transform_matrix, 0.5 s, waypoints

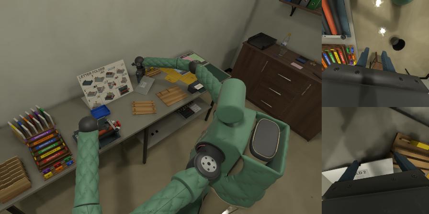R 942 -530 835, -1 -14 -99, 17 -98 14, 102. L 611 405 1105, -1 0 -100, -85 53 1, 36. Base. Camera 107 756 2052, 29 -63 -72, -86 -50 9
right matrix: 0.986 0.165 -0.011 0.942 0.162 -0.976 -0.145 -0.530 -0.035 0.141 -0.989 0.835; gripper: 0.102
left matrix: -0.532 -0.847 -0.010 0.611 -0.847 0.532 0.004 0.405 0.002 0.011 -1.000 1.105; gripper: 0.036
base: 0.000 0.000 0.000

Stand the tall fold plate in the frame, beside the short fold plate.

right matrix: 0.986 0.165 -0.011 0.941 0.162 -0.976 -0.145 -0.531 -0.035 0.141 -0.989 0.835; gripper: 0.062
